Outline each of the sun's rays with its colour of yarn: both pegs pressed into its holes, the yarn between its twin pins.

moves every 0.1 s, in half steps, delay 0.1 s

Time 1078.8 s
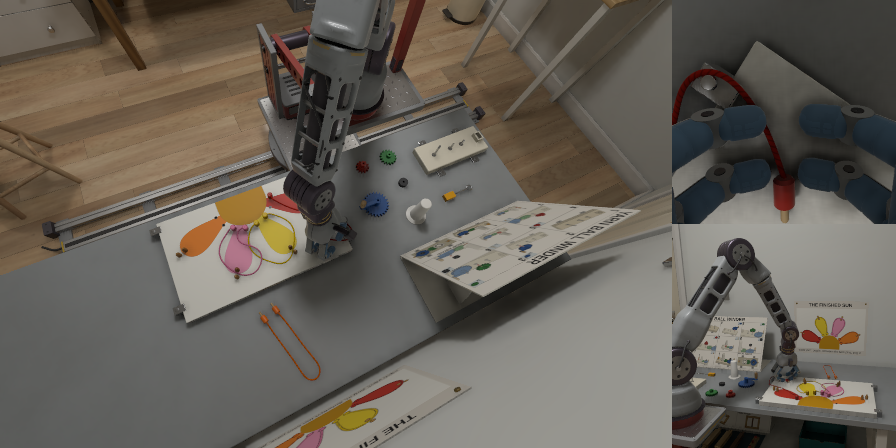C569 R512692308523597487451500413018t518483631i518517631m482516630r482483630e514555370

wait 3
Rt500503500i500498500m500498500r500502500
Rt500505500i500495500m500495500r500505500
Rt500505500
Rt500504500i500495500m500495500r500505500
Rt500503500i500495500m500495500r500505500
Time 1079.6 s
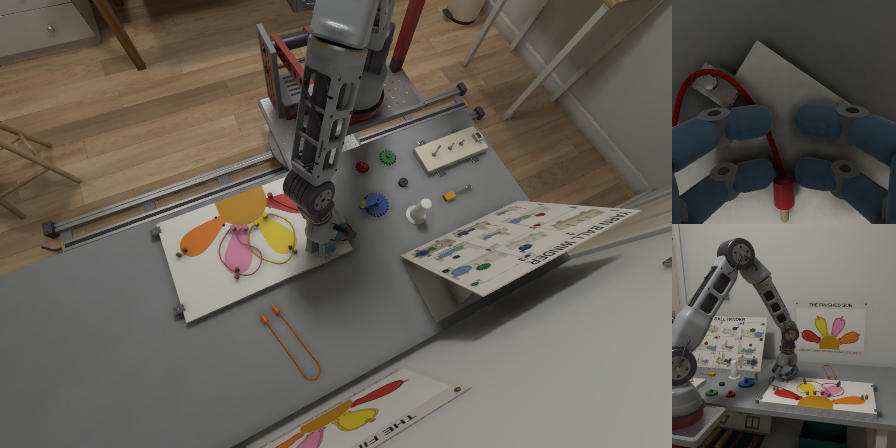C569 R512692308523597487451500413010t518487631i518513631m482513630r482487630e514555370

Rt500503500i500495500m500495500r500505500
Rt500504500i500495500m500495500r500505500
Rt500504500i500495500m500495500r500505500
Rt500504500i500495500m500495500r500505500
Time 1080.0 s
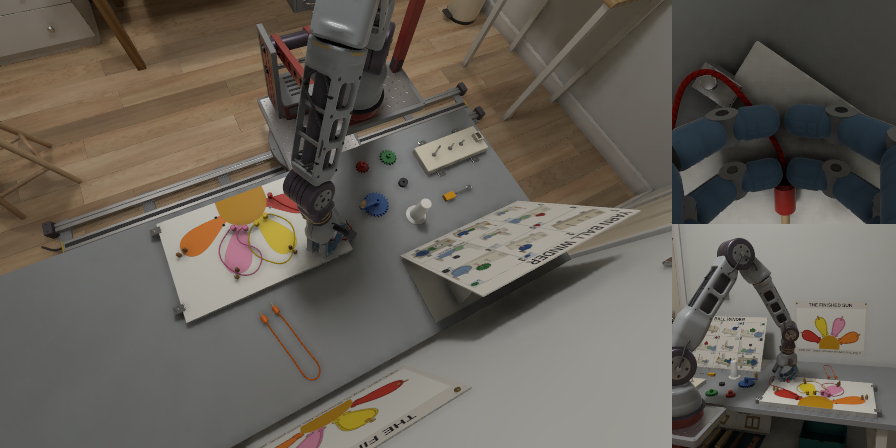C569 R512692308523597487451500413001t518491631i518508631m482509631r482491631e514554370

Rt500504500i500495500m500494500r500506500
Rt500505499i500494499m500494499r500506499
Rt500506499m500499499r500502499
Rt500506498m500499498
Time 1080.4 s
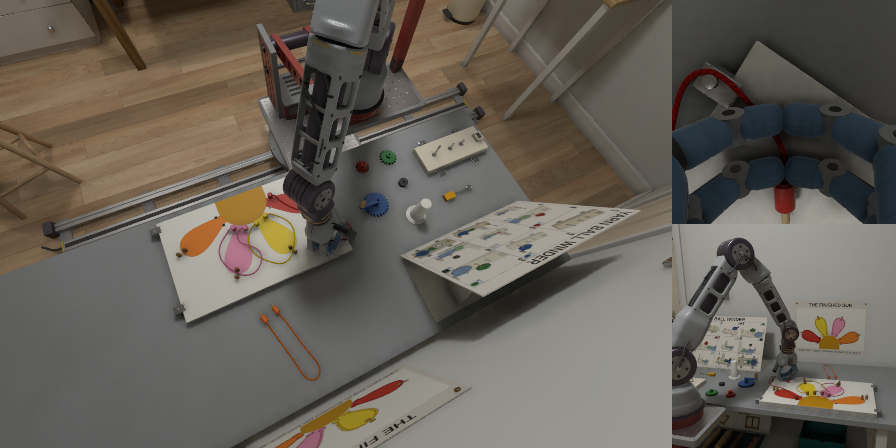C569 R512691308523597487451500413000t518494632i518506632m482507632r482492632e514554370

Rt500503497i500494496m500494497r500506497
Rt500505495i500490493m500490495r500509495
Rt500507494i500488492m500488494r500512494
hold
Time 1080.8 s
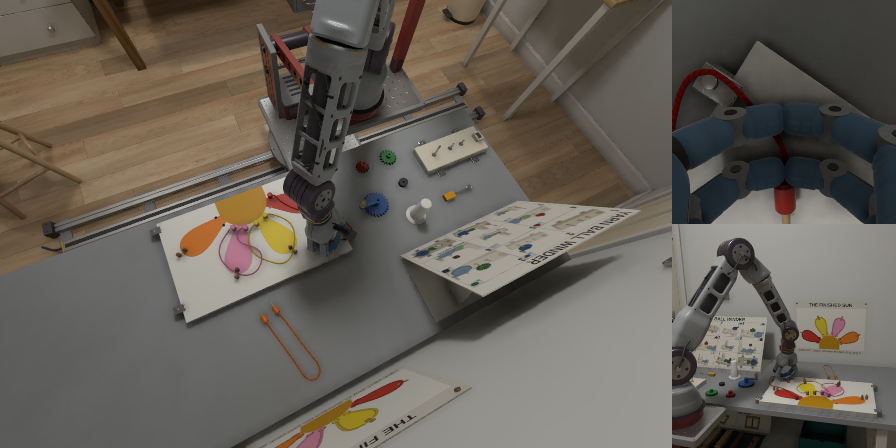C569 R512692308523597487451500413000t518494632i518505632m482507631r482493631e514554370

hold
Rm500489494
hold
hold
R498480501498500496500
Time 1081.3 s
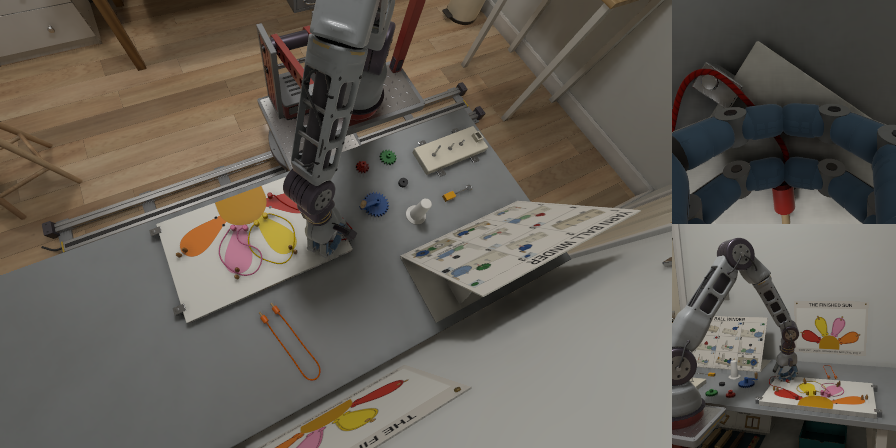C569 R512692308523597487451500413000t518494632i518505632m482506631r482493631e514554370

R498454505497500493500
R492424517492500488500
R486408531491500485500
R478400548490500483500
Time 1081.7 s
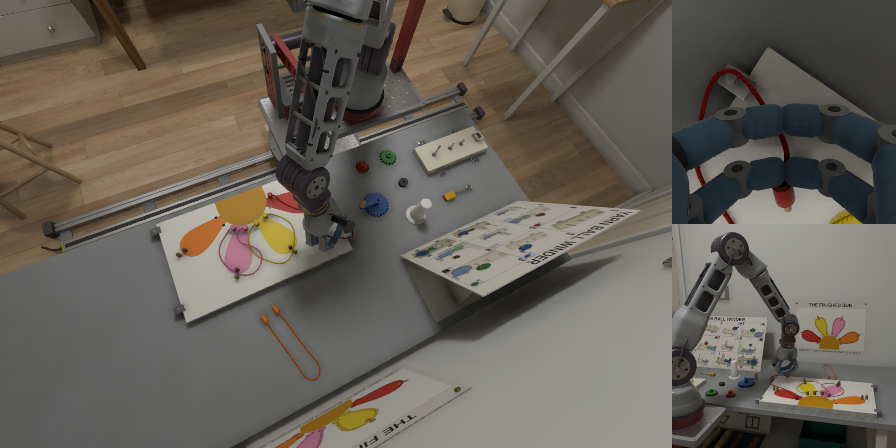C569 R511681310528595484451500413000t518494632i518505632m482507632r482493632e514550376

R476404557492500484500
R474408563492500484500
R474410563492500482500
R472408564492500482500
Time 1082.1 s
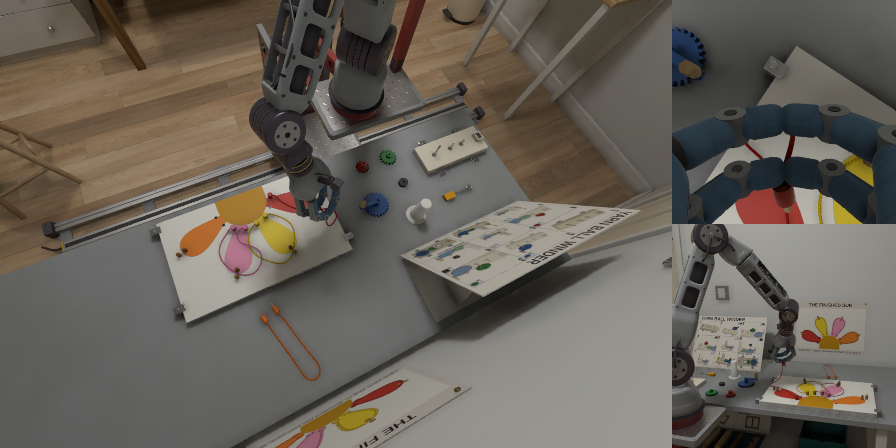C569 R506661322539589478451500413000t518494632i518505632m482507632r482493632e515542395

R473408565492500484500
R473410565492500484500
R471412566492500484500
R471412566490498483500
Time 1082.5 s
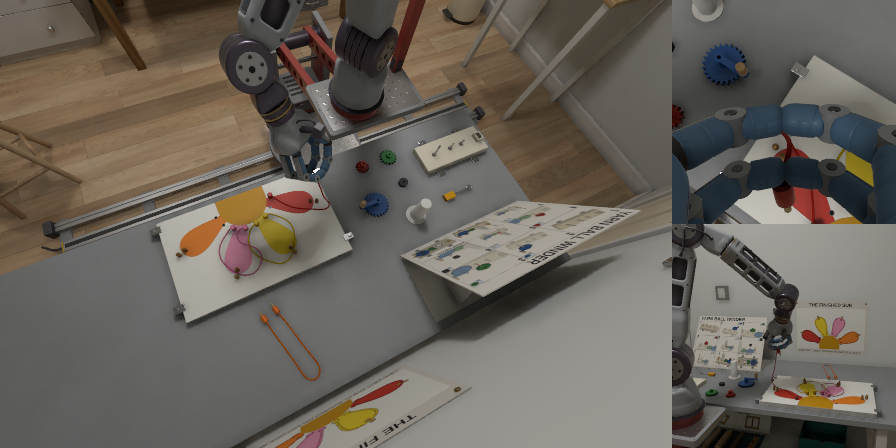C569 R501642335549582472450500413000t518494632i518505632m482507632r482493632e519537412

R471412566490498483500
R471414566492500484500
R470414569492500484500
R469416567492500484500
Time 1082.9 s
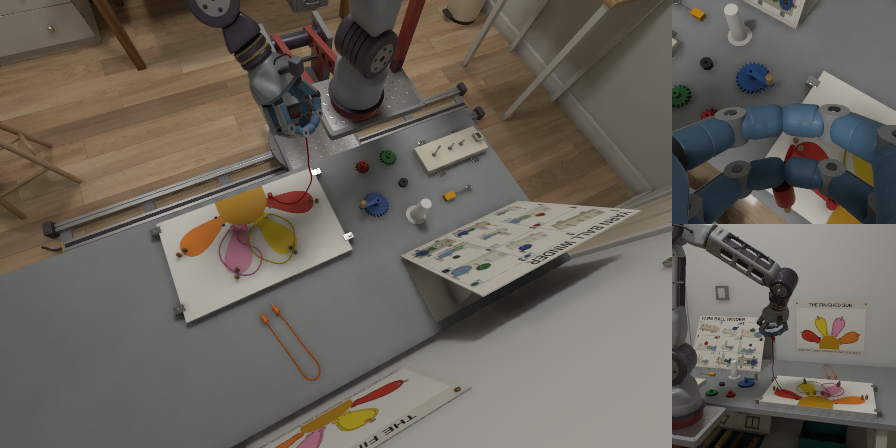C569 R495624348558574467450500413000t518494632i518505632m482507632r482493632e524536422

R472420564492498484500
R478438552493498485500
R487464539495500489500
R502502519496500491500
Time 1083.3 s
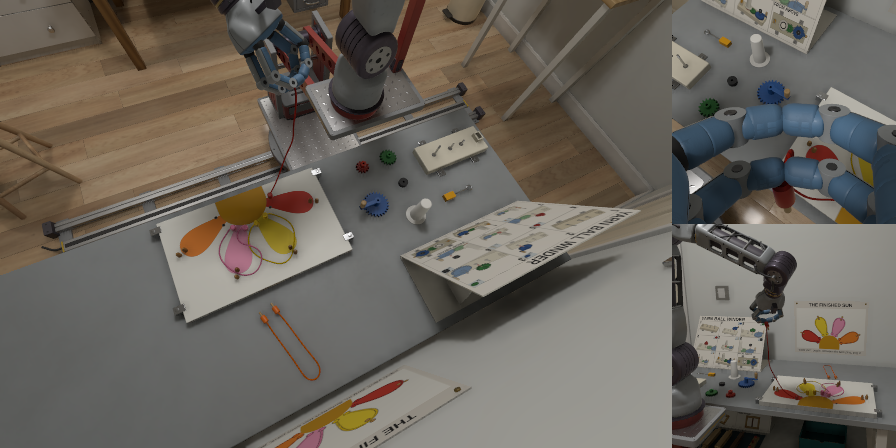C569 R491609360565566462450500413000t518494632i518505632m482507632r482493632e528535427

R517538503497498493500
R527570492499498494500
R534584489497500495500
R531574490
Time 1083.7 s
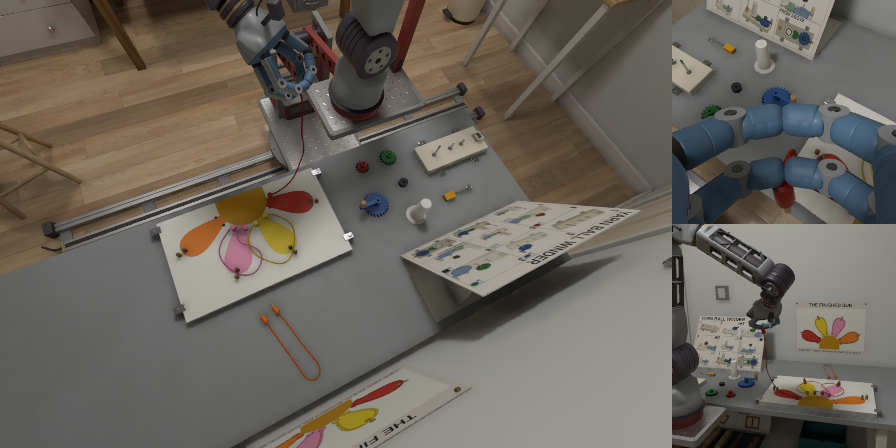C569 R494618361569562462451501413000t518494632i518505632m482507632r482493632e526535426

R521554493499500498500
R509528496
R504510498
R501500502500500500500
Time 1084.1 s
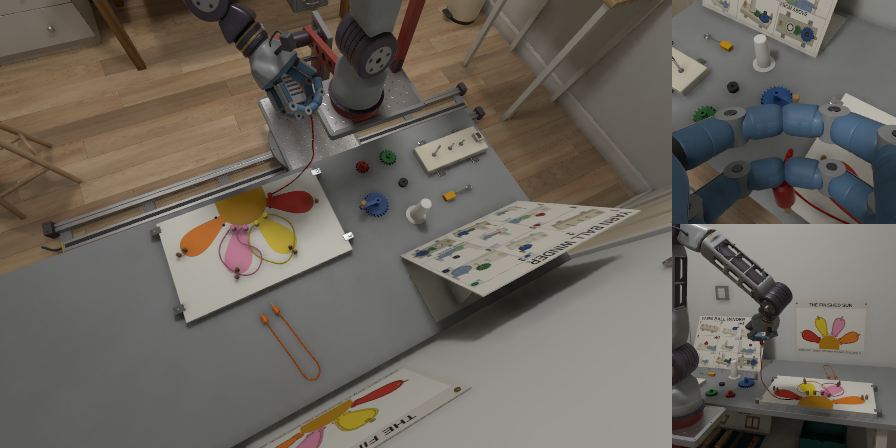C569 R498627360570560461451500413000t518494632i518505632m482507632r482493632e522536423

hold
hold
hold
hold
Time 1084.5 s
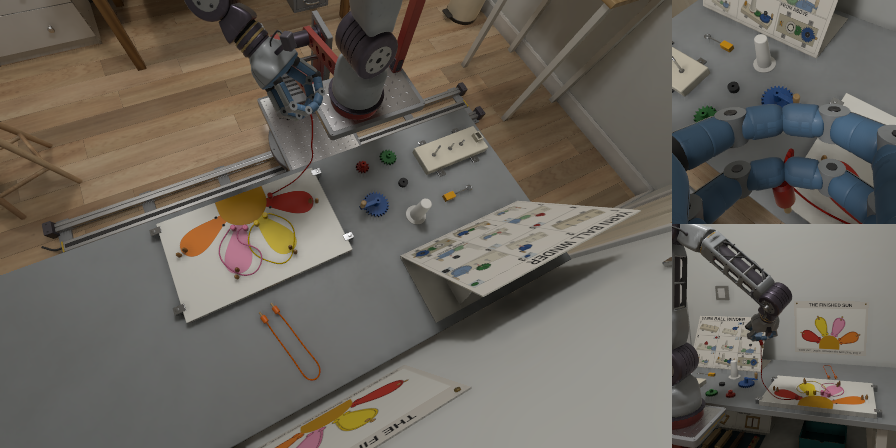C569 R498627360570560461451501413000t518494632i518505632m482507632r482493632e522536423

hold
hold
hold
hold
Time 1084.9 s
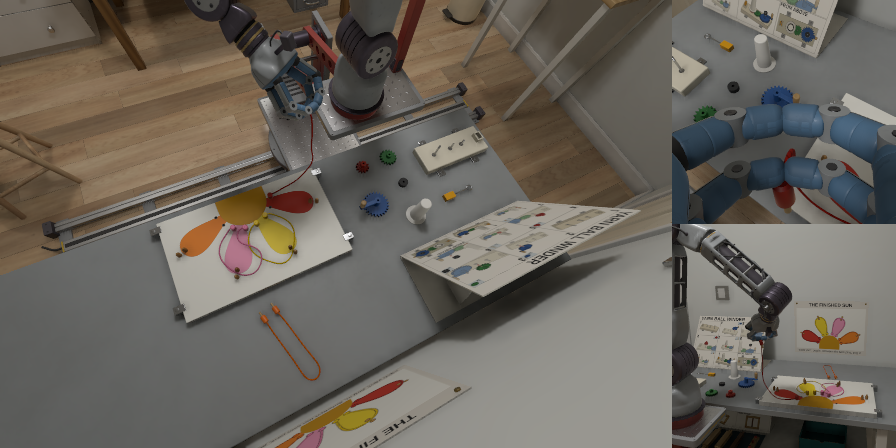C569 R498627360570560461451501413000t518494632i518505632m482507632r482493632e522536423

hold
hold
hold
hold
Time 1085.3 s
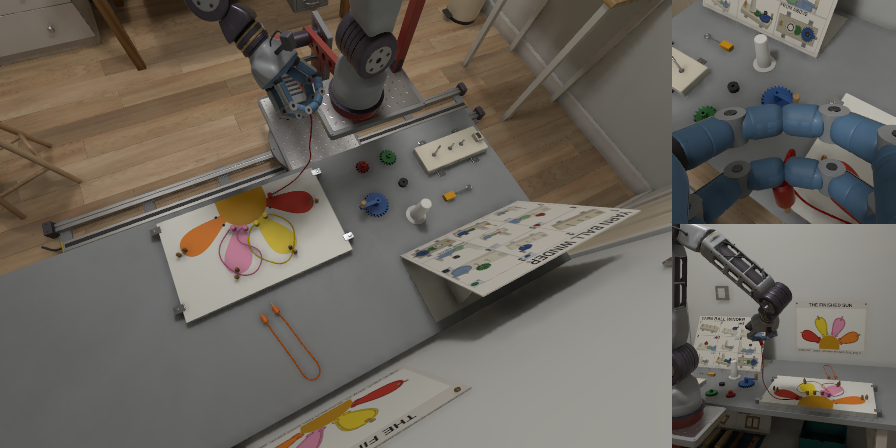C569 R498627360570560461451501413000t518494632i518505632m482507632r482493632e522536423

hold
hold
hold
hold
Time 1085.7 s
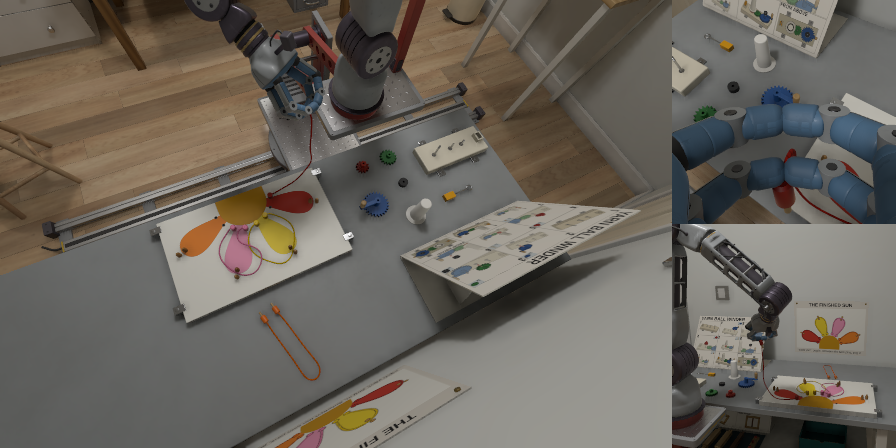C569 R498627360570560461451501413000t518494632i518505632m482507632r482493632e522536423

hold
hold
hold
hold
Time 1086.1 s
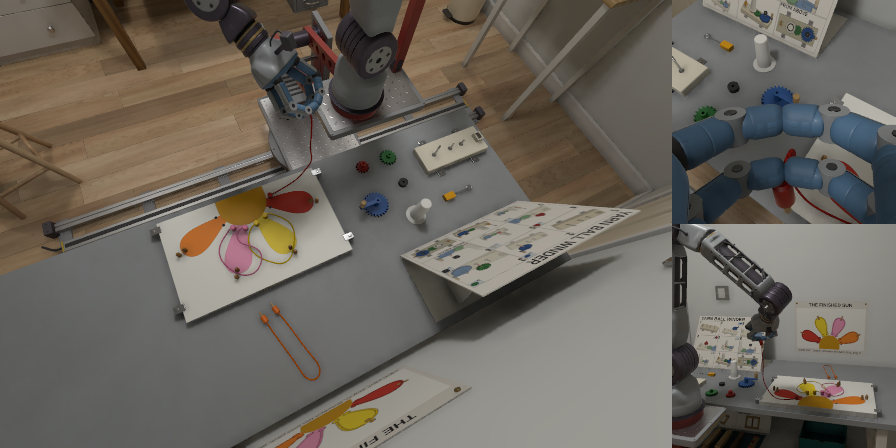C569 R498627360570560461451501413000t518494632i518505632m482507632r482493632e522536423

hold
hold
R504508480499500498500
R508516461497500495500
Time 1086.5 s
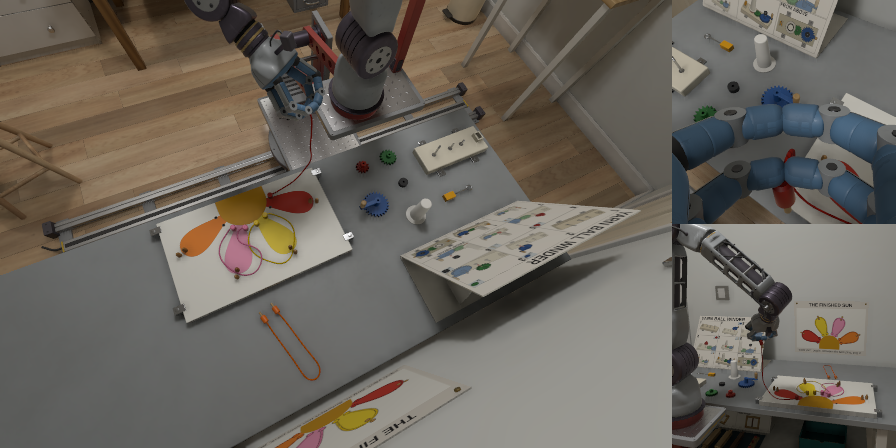C569 R498627360570560461451501413000t518494632i518505632m482507632r482493632e522536423

R510528436497500493500
R511534420494500492500
R507540406493502490500
R498542404493502490500
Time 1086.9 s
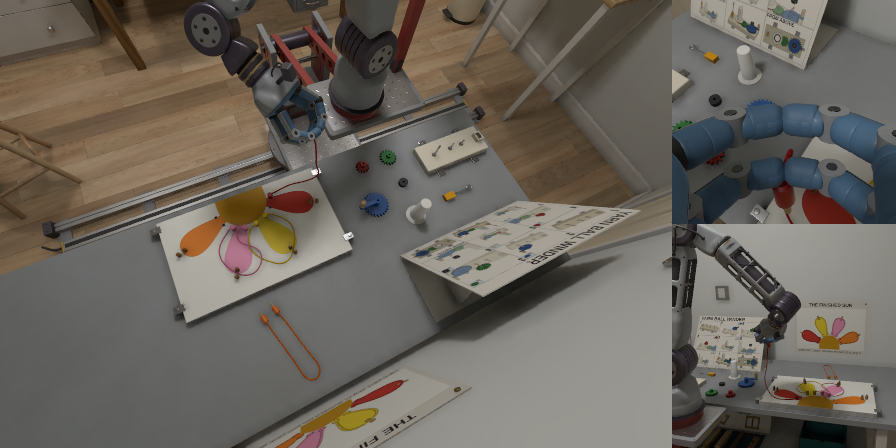C569 R501633346573555460451501413000t518494632i518505632m482507632r482493632e515537417

R483544406493500490500
R471546410493500490500
R469560424492502488500
R474578439493502490500
